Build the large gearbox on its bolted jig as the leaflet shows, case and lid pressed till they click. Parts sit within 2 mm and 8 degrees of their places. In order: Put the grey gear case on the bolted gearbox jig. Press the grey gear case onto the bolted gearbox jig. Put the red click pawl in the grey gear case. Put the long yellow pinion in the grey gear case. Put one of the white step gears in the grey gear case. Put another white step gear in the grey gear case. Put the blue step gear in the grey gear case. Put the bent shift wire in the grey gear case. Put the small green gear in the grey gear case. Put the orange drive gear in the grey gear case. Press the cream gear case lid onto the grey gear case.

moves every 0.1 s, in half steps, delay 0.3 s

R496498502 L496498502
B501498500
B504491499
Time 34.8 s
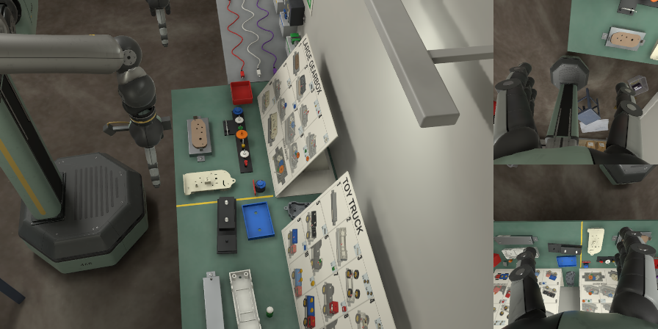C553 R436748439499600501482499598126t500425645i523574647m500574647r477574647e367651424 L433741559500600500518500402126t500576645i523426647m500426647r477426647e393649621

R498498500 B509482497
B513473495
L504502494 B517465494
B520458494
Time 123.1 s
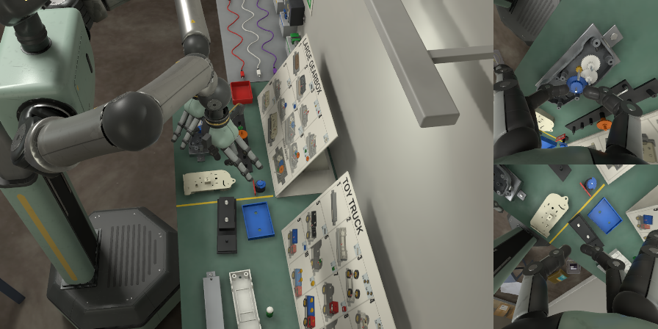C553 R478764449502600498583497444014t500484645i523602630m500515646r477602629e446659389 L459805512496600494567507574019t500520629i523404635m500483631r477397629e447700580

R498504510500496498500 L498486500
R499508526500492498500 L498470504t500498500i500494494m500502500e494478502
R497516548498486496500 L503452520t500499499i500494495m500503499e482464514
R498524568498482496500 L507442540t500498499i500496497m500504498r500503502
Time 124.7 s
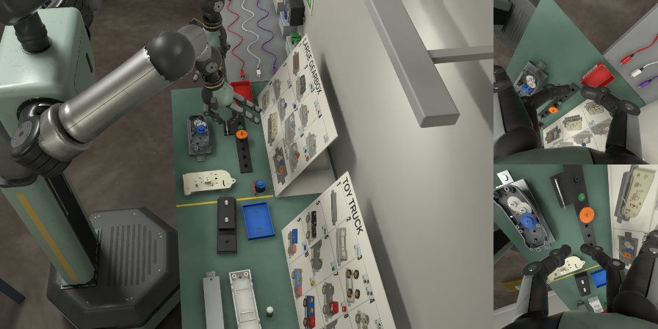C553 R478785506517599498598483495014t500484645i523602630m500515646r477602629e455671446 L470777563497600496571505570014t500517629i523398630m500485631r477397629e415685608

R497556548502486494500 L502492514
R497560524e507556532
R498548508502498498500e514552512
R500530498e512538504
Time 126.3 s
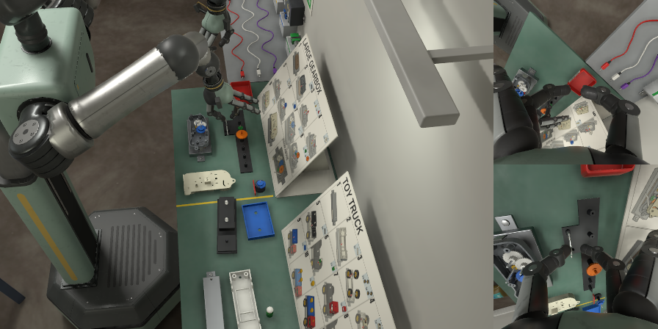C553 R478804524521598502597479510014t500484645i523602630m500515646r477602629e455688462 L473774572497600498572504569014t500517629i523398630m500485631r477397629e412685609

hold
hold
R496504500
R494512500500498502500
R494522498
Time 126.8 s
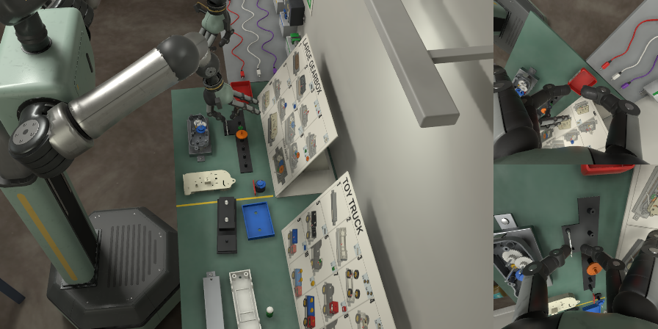C553 R478804523521598502597479510014t500484645i523602630m500515646r477602629e456688461 L473774572497600498572504569014t500517629i523398630m500485631r477397629e412685609

R494528498
R494524498
R498514498500500500500
R498506498
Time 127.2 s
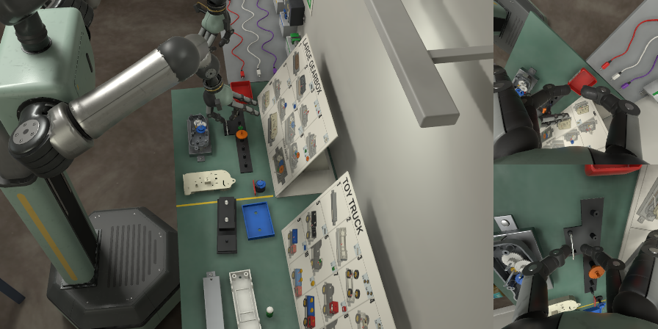C553 R477808524520598502597480511014t500484645i523602630m500515646r477602629e456691462 L473774572497600498572504569014t500517629i523398630m500485631r477397629e412685609

hold
R498498498
Rt500502500m500499500
Rt500505500m500496500
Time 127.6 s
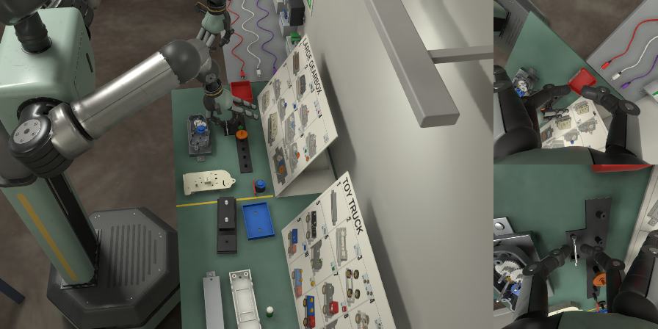C553 R477811524519598502597480511014t500484645i523602630m500515646r477602629e456693463 L473774572497600498572504569014t500517629i523398630m500485631r477397629e412685609

hold
Rt500505500m500495500
Rt500505500m500495500
Rt500505500m500495500
Rt500505500m500495500
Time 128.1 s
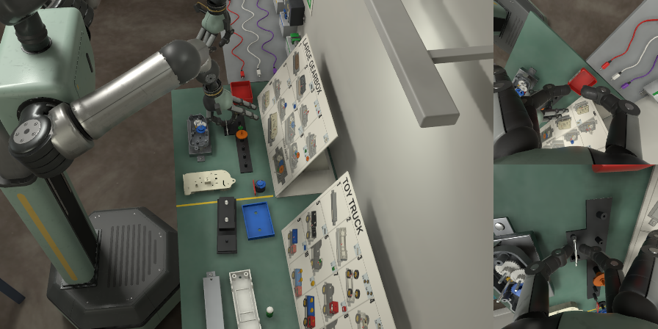C553 R477811524519598502597480511007t500487645i523602630m500512646r477602629e456693463 L473774572497600498572504569014t500517629i523398630m500485631r477397629e412685609

Rt500502499m500497499
Rt500503498i500498502m500494497r500497503
Ri500496504r500495504
Rt500505498i500495505m500492497r500494505
Ri500495504r500494505
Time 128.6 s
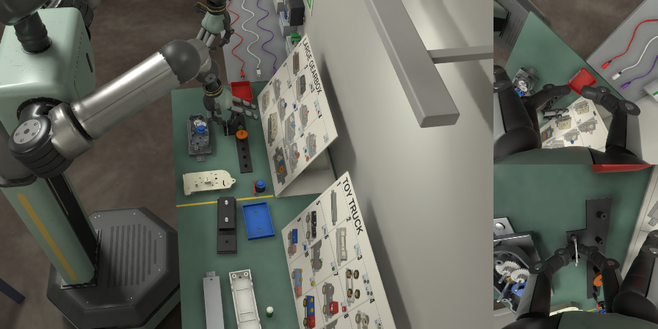C553 R477811524519598502597480511001t500491645i523602630m500509647r477602629e456693463 L473774572497600498572504569014t500517629i523398630m500485631r477397629e412685609

Rm500493498r500494504
Rr500493505
R498492498
R498484498
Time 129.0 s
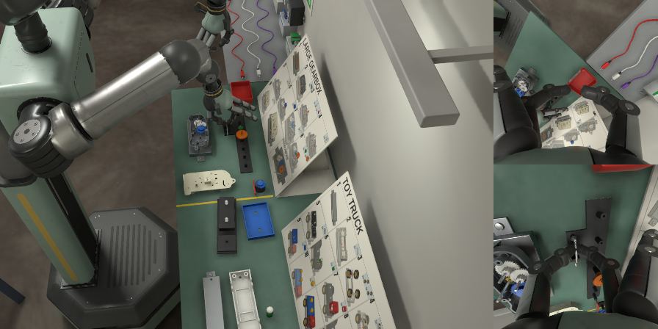C553 R477811524519598502597480511000t500491645i523596635m500508647r477596635e456693463 L473774572497600498572504569014t500517629i523398630m500485631r477397629e412685609

R498474498
R498464498
R498442496500502500500
R494426494500508500500
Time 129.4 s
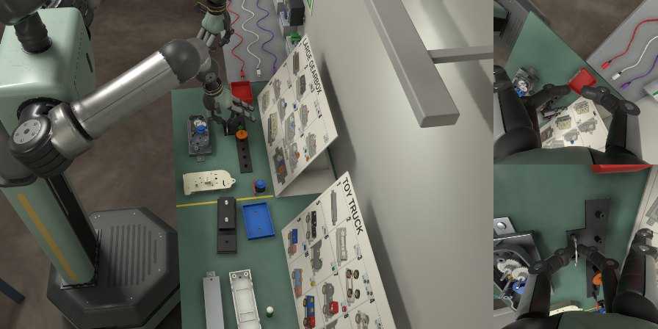C553 R477809524519598502597480511000t500491645i523593637m500508647r477590639e456691462 L473774572497600497572504569014t500517629i523398630m500485631r477397629e412685609

R486442488500532500500i500502498m500493497r500499501
R475470481500558500500
R473490479500570500500
R473498479500572500500
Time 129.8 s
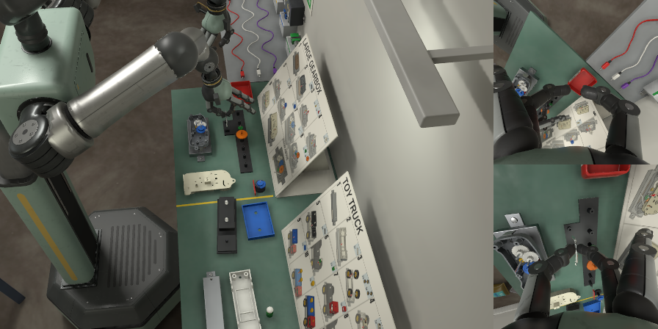C553 R477796523520598502598480506000t500491645i523593637m500508647r477590639e455683460 L473774572497600498572504569014t500517629i523398630m500485631r477397629e412685609

R473500477500570500500
R471498477500570500500
R471498477500570500500
R473500477498570500500
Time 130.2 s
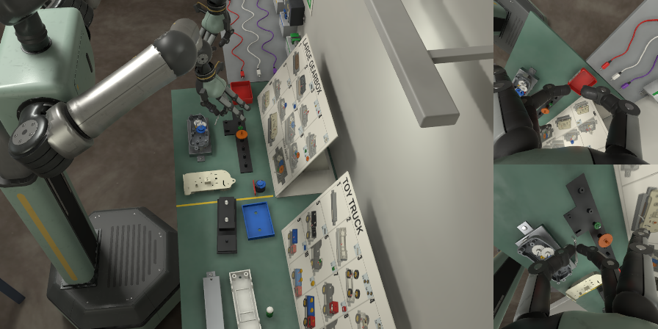C553 R471794519518598491588480456000t500491645i523590639m500508647r477589640e455686461 L473774572497600497572504569014t500517629i523398630m500485631r477397629e412685609

R473500477500572500500e500508506
R473500477500570500500e500498500
R473498477500570500500e500494496
R473498477500570502500e506500490
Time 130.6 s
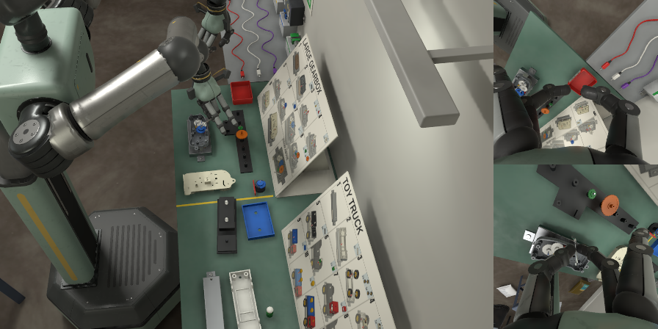C553 R465794514511598483553479418000t500491645i523590639m500508647r477589640e456689461 L473774572497600498572504569014t500517629i523398630m500485631r477397629e412685609

R475498477500572502500e508498486
R473500477500570502500e513504478
R473500475500570500500e515504472
R473500475500570500500e515502468
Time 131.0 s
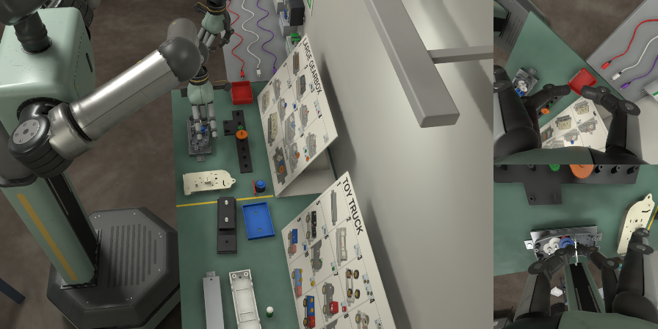C553 R460794509500598479504479402000t500491645i523590639m500508647r477589640e457688458 L473773572497600497572504569014t500517629i523398630m500485631r477397629e412685609

R477504479500562500500
R480512483500550502500
R488522488500530502500
R496524494
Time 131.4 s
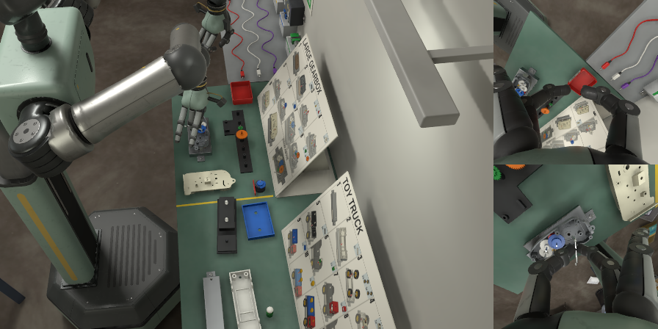C553 R454794504490598482455479413000t500491645i523590639m500508647r477589640e461689451 L473774572497600497572504569014t500517629i523398630m500485631r477397629e412685609

R498514498
hold
hold
hold
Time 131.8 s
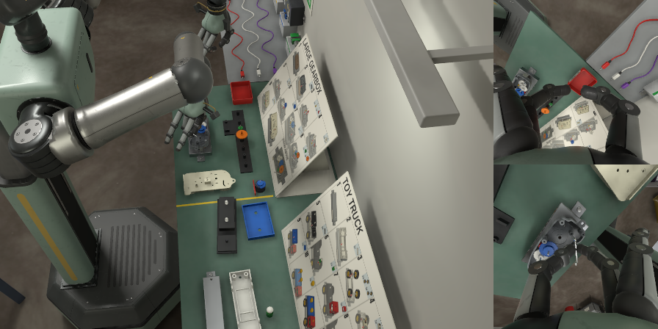C553 R452799503486598483440478423000t500491645i523590639m500508647r477589640e463694449 L473774572497600498572504569014t500517629i523398630m500485631r477397629e412685609

hold
R498500498
hold
hold
hold
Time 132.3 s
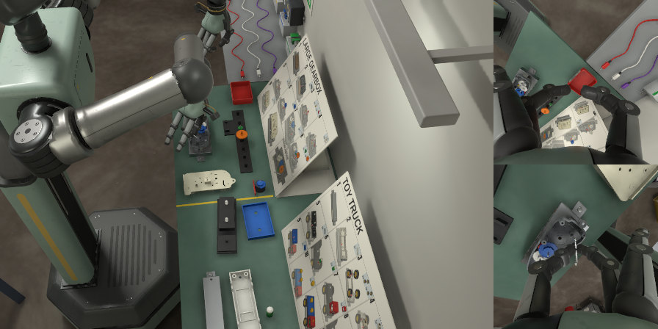C553 R452799503486598484440478423000t500491645i523590639m500508647r477589640e463694448 L473774572497600498572504569014t500517629i523398630m500485631r477397629e412685609

R498500498
R500504498502502502500
R500506500
R500504500502502502500
R498502498
hold
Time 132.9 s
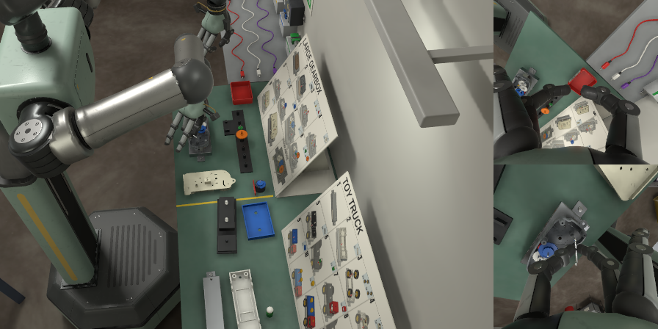C553 R452800503485598484439478424000t500491645i523590639m500508647r477589640e464695448 L473774572497600497572504569014t500517629i523398630m500485631r477397629e412685609

Rt500504499m500492497r500501499
hold
R498498498
Rr500499500
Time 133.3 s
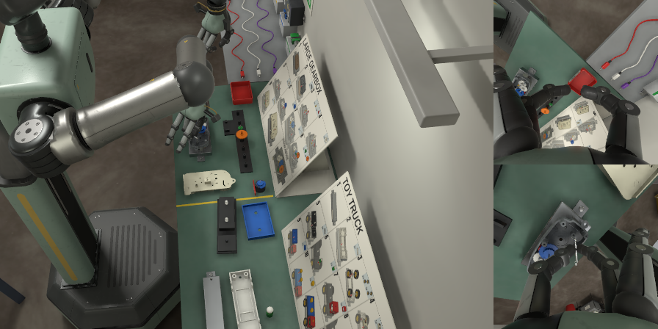C553 R452801503484598485439478424000t500491645i523590639m500508647r477589640e464695448 L473774572497600498572504569014t500517629i523398630m500485631r477397629e412685609

hold
hold
R498498498498500502500
R498498500496500504500
R498500500496500504500
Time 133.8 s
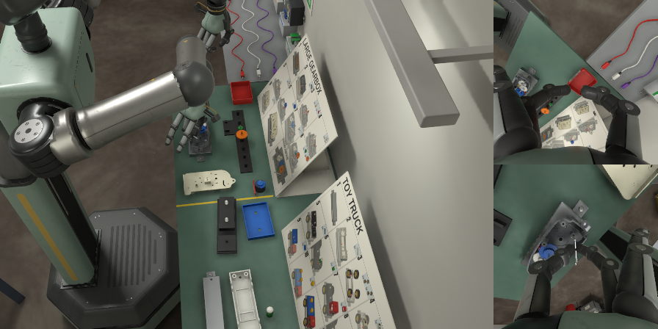C553 R452801503484598485439478424000t500490646i523590639m500508647r477588639e464695448 L473774572497600498572504569014t500517629i523398630m500485631r477397629e412685609

R500500498494500504500
R498500498494500504500
R498500500494500504500
R498500498494500504500
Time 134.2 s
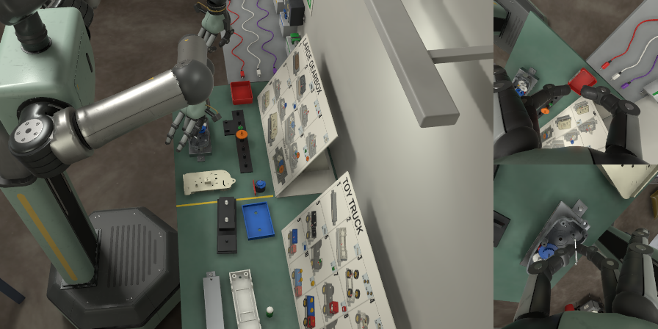C553 R452801503481596481440474425000t500490646i523590639m500508647r477588639e463696450 L473774572497600498572504569014t500517629i523398630m500485631r477397629e412685609

R500500498494500504500
R498502498
R498502498498500502500
R496504498498500502500
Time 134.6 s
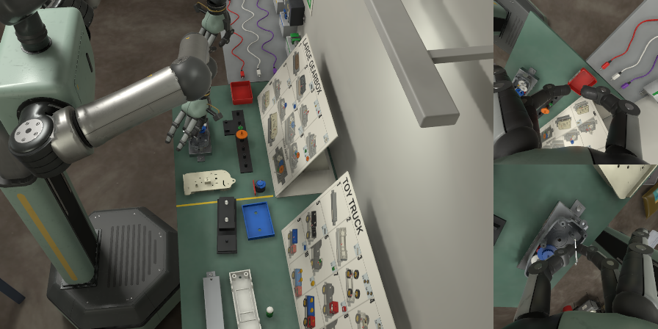C553 R452801503478595477441468426000t500490646i523590639m500508647r477588639e462696454 L473774572497600498572504569014t500517629i523398630m500485631r477397629e412685609

hold
R498504498
R500504498
hold
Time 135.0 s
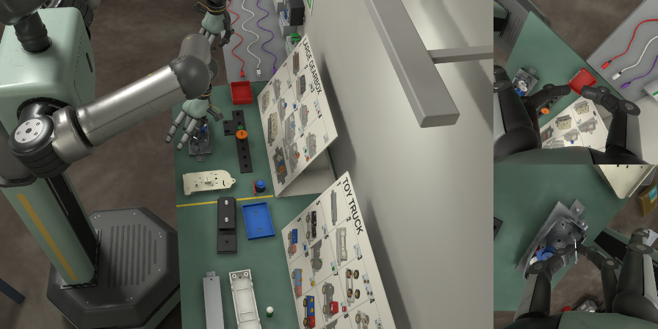C553 R452802503476594476441466426000t500490646i523590639m500508647r477588639e461697455 L473774572497600498572504569014t500517629i523398630m500485631r477397629e412685609

R498500498
hold
R498500496
hold
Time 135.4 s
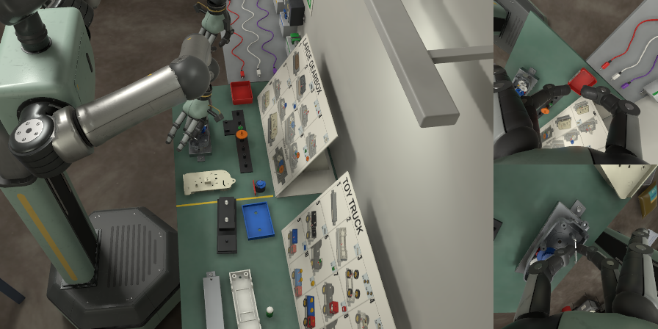C553 R452803503476594476441466426000t500490646i523590639m500508647r477588639e461698456 L473774572497600498572504569014t500517629i523398630m500485631r477397629e412685609

hold
hold
hold
R498500498
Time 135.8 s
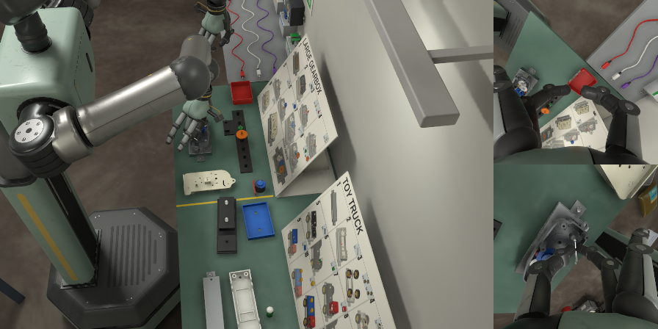C553 R452803503476594476441466426000t500490646i523590639m500508647r477588639e461698455 L473774572497600498572504569014t500517629i523398630m500485631r477397629e412685609

hold
R498502498
hold
Ri500504497m500495498
Rt500501499i500501499m500498499
Rt500499500i500501500m500501500
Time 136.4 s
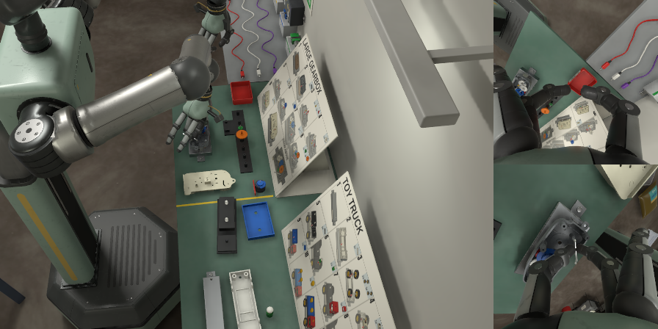C553 R452803503476594476441466426000t500490646i523590639m500508647r477588639e461698456 L473774572497600498572504569014t500517629i523398630m500485631r477397629e412685609

hold
Rt500499500m500501500
Rt500499500i500501500m500502500
Rt500497500m500504500
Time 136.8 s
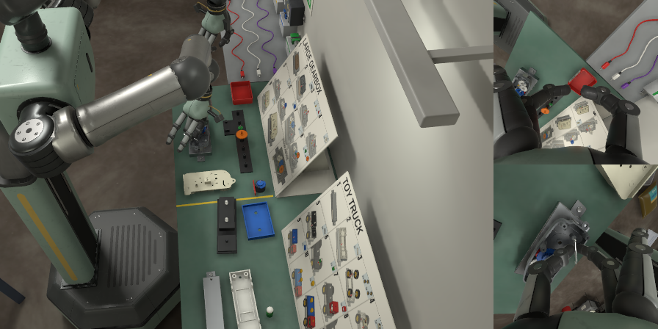C553 R452803503476594476441466426001t500489646i523589640m500508647r477588639e461698456 L473774572497600497572504569014t500517629i523398630m500485631r477397629e412685609

Rt500495499i500504497m500507500r500505497
Rt500496499i500506495m500505500r500509494
Ri500505496m500502500r500511492
Rt500497500i500510492r500509494
